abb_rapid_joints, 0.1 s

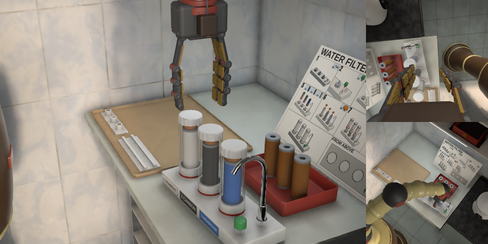R joints 13 14 35 91 0 40 71, 574 -125 1121, 1 0 -100, -99 -10 -1, 68. Torso joints 426. Base. Camera 329 -956 1471, 22 88 -42, 97 -25 -1
MoveAbsJ [13.0,14.3,34.6,90.9,0.0,39.5,71.0], vmax, fine, tool0;
g_MoveTo 68.3;
Set_torso [425.7];
Set_base [0.0,0.0,0.0];

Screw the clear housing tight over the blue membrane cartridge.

Stop;
